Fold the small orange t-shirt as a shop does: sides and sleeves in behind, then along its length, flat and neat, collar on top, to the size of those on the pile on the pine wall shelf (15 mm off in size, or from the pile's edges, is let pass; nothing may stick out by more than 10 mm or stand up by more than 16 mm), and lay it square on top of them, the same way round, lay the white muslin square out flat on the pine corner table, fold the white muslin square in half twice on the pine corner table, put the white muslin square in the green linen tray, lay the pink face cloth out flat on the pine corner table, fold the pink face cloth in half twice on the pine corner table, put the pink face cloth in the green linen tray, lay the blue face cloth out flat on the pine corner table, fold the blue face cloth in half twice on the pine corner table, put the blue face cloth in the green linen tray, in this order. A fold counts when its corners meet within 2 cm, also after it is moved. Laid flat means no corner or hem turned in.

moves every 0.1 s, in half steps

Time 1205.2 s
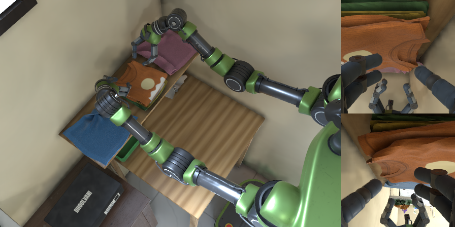C564 R451812469455574450583514445040t500471645i512528646m488528646e555812442 L432812438529573562417486554040t500529645i512472646m488473647e492818351

R541480478513502506500 L535480473501498515500
R541480478513502506500 L537480473501498515500
R539480478513502506500 L535478473501498515500
R539480478513500506500 L535480473499498515500
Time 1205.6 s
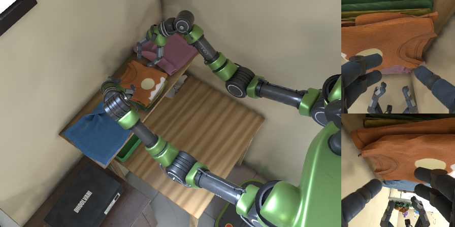C564 R457809466451575456581521445040t500471645i512528646m488528646e557820440 L437809434522575563418479553040t500529645i512472646m488473647e495824350

R539480478513500506500 L535478473499500515500
R539478478513500506500 L535480473499500515500
R540480480513502506500 L535480473501500515500
R538480481513502506500 L533482474501498515500
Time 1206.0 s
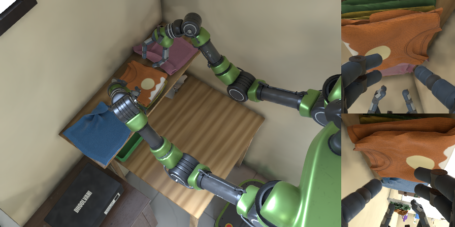C564 R463806463448577462580527447040t500471645i512528646m488528646e559826438 L442806430515576563420472553040t500529645i512472646m488473647e498829349

R528486484 L525486481
L517490488
hold
hold
